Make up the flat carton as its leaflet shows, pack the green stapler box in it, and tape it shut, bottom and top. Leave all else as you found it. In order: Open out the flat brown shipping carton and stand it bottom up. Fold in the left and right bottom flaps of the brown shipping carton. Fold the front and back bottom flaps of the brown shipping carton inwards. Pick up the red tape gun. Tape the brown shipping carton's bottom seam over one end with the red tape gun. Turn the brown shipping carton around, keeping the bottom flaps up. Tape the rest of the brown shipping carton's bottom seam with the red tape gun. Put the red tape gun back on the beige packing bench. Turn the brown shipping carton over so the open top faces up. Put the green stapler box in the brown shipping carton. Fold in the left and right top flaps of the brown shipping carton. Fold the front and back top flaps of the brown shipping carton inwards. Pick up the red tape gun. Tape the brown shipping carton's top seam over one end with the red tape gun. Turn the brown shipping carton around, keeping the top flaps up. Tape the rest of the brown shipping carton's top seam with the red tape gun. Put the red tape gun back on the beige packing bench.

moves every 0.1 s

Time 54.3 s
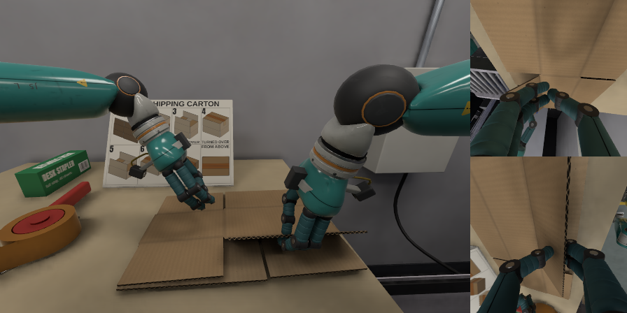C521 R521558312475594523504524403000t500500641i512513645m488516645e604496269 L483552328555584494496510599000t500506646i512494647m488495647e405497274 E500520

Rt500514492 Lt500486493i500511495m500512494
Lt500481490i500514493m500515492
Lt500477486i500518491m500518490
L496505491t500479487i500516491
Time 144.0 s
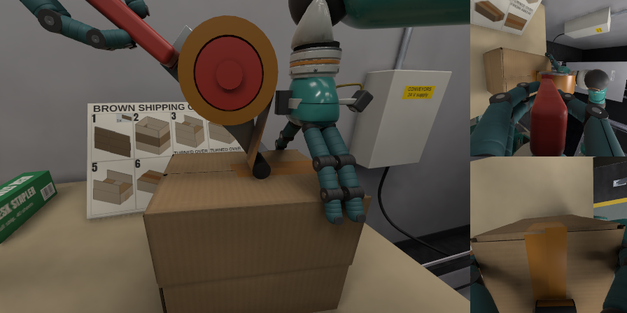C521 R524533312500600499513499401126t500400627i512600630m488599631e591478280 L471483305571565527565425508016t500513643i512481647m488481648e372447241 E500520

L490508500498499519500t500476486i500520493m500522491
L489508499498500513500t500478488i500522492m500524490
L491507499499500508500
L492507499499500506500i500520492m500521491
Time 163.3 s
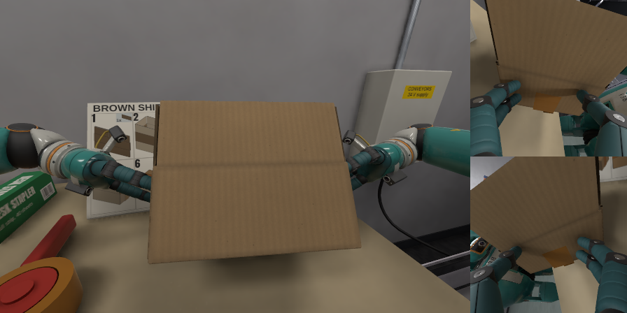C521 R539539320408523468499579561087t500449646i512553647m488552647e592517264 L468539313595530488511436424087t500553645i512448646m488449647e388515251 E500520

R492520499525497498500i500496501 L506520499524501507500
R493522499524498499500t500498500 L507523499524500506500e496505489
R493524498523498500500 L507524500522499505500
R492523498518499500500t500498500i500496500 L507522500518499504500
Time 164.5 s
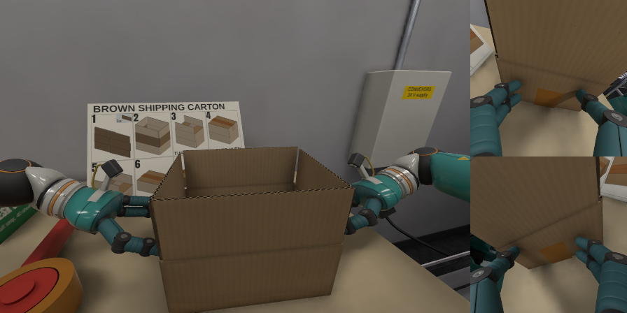C521 R540558319409538481497540591087t500446646i512549647m488552647e595524257 L468558313591541504513480403084t500550646i512449647m488449647e387522243 E500520

R518499501i500501500 L481500499t500499500
R514499501i500502499 L486500499t500503499i500500499
Lt500504499
Lt500504499
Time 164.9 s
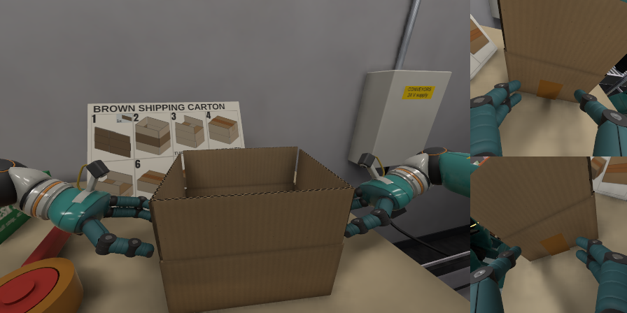C521 R545558320409538480497540591086t500448646i512551647m488552647e596522258 L463558312591542505514481403085t500551646i512449647m488449647e385521241 E500520

hold
R501497501499501499500 L499497500t500504500i500497500m500497500
R504481501495507493500e514502489 L495483499
R508463501490514487500 L490467499500499500500
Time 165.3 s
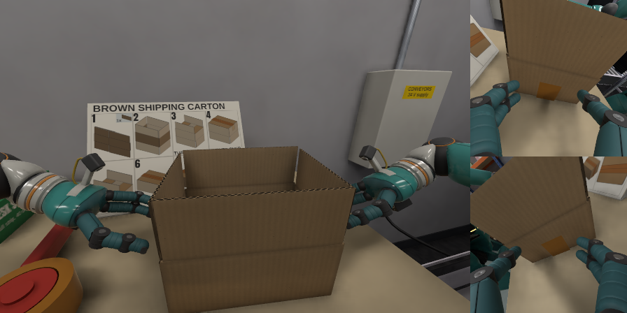C521 R546552320411543484506545589087t500448646i512551647m488552647e598522256 L461553312591542505515481403091t500555646i512447647m488446647e383520240 E500520

R509453499487519483500 L489465498499498501500
R507450499485521482500 L489472498498497501500
R506451500484522482500 L491480499498496501500
R505451501484522481500 L492485499498495501500
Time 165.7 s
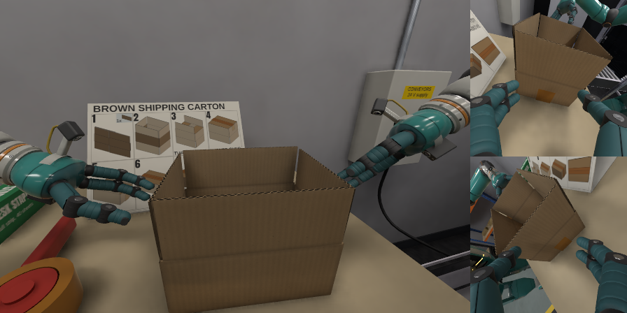C521 R549532320423564498545556570087t500448646i512551647m488552647e612514251 L457542312589544509520479404092t500555646i512446647m488446647e377513238 E500520

R504454501484522481500 L492488499498494502500
R503459500484522481500 L491490499498494502500
R502470500485520483500 L489493499497491503500
R501480501487517486500 L485495499496488504500
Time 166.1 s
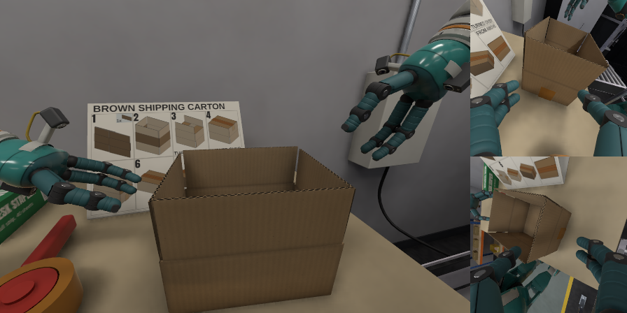C521 R551517320443582502576552539087t500448646i512551647m488552647e616499257 L453538312586548518532476408092t500555646i512446647m488446647e372507235 E500520

R500488501491511490500 L475496503494482507500
R500491501495506494500 L464495508492475509500e479459483
R500494501498503497500 L456495512491474509500
R500496501499502499500 L453496515492477509500
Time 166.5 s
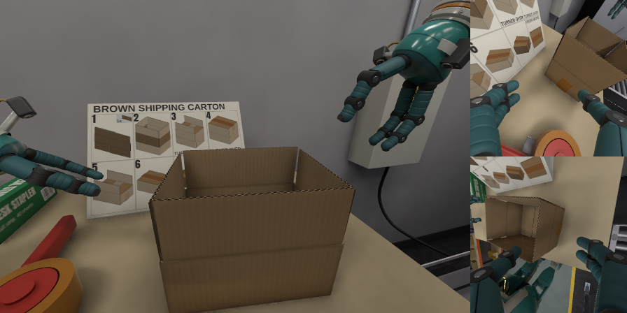C521 R551514321450587501583548529087t500448646i512551647m488552647e614493261 L436536316569561538564473428092t500555646i512446647m488446647e364493228 E500520

R499498502498502499500 L453498517493479508500
R499497502498502498500 L453497519494481507500
R499497502 L453498519494482507500
R499498502499501499500 L453498519494482507500
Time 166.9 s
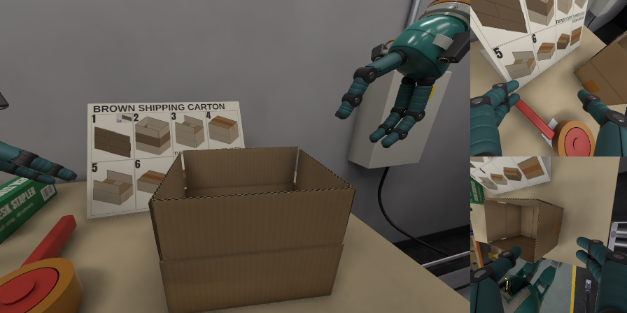C521 R551512321452588500585547526087t500448646i512551647m488552647e613492262 L416536324550572548584475451092t500555646i512446647m488446647e362482226 E500520

R499499502499502499500 L453498519494483507500
R499499503499502498500 L453498519494483507500
R499499503499501498500 L453499519494483507500
R499498503499501499500 L453499519494483507500
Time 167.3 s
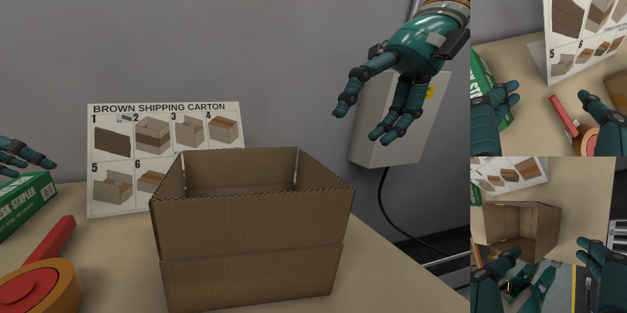C521 R550512323454589499586545523087t500448646i512551647m488552647e612490264 L395535332530580552595480476092t500555646i512446647m488446647e363478229 E500520

R499499503499502499500 L454499518494482507500
R499500503499502498500 L454499518494481507500
R499500504498503497500 L454501518493480508500
R499500506497504496500 L454505517493479509500
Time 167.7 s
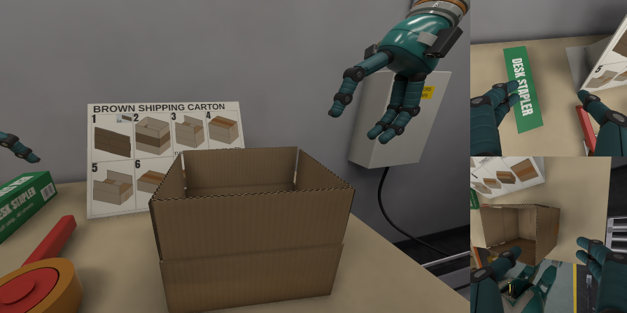C521 R550512324457590499589543519087t500448646i512551647m488552647e610489266 L374535340507587548599489505092t500555646i512446647m488446647e365479236 E500520

R498503509496506495500 L455511516493479509500
R497505511495506494500e490488511 L458517515493480508500
R497504508496504496500e494488508 L472514510495486506500
R499501504499502498500 L489507504
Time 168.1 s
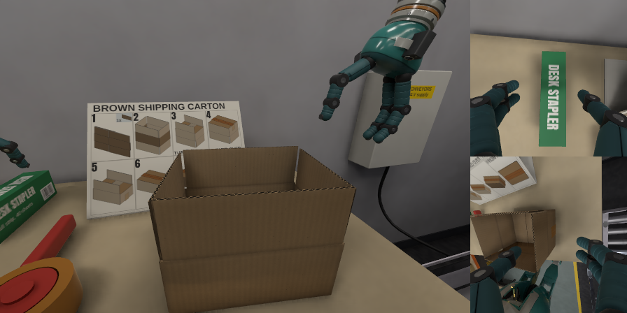C521 R549513328463593496592538510087t500448646i512551647m488552647e606485269 L359541344488591540596500529092t500555646i512446647m488446647e371481246 E500520

hold
hold
L503513501500499500500
L505526502500498500500
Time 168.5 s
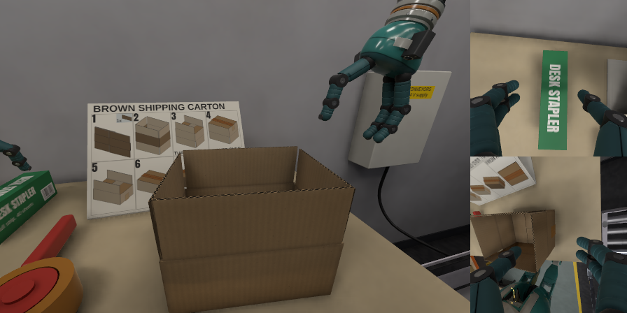C521 R549513328463593497592537510087t500448646i512551647m488552647e606485270 L360544344487591540595500531092t500555646i512446647m488446647e371482247 E500520

L505530502500497500500
L502525501
L501523500
L500521500
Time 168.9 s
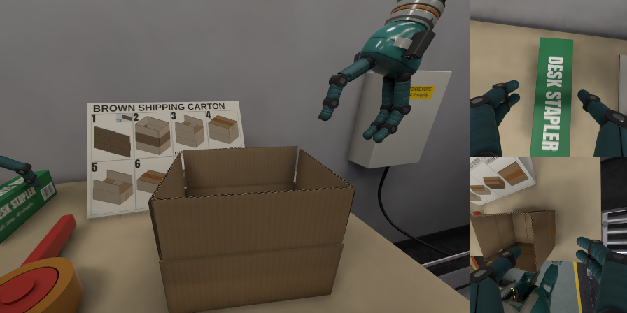C521 R549513328463593497592537510087t500448646i512551647m488552647e606485270 L361555345486591540594500533092t500555646i512446647m488446647e373488249 E500520

L501520500
L500518500
L500511500
hold
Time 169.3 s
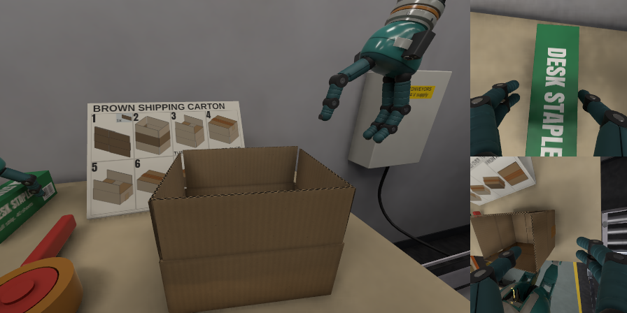C521 R549513328463593497592537510087t500448646i512551647m488552647e606485270 L361561345486591540594500533092t500555646i512446647m488446647e375491249 E500520

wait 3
L500500500
Lt500493500i500505500m500504500
hold
Li500505500
Lt500498500i500505500m500504500
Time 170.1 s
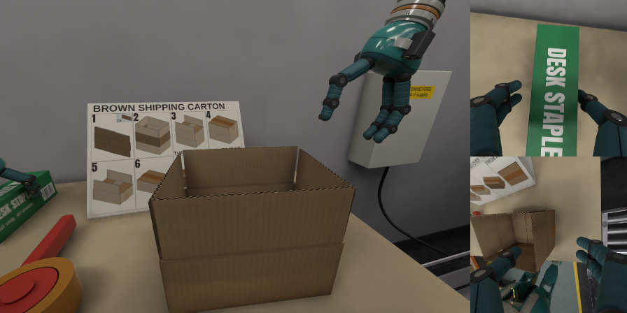C521 R549513328463593496592537510087t500448646i512551647m488552647e606485270 L361561345486591540594500533082t500549646i512451646m488449647e375491249 E500520

Li500505500m500504500
Li500505500m500504500
Lt500498500i500505500m500504500
Lt500497500i500505500m500504500
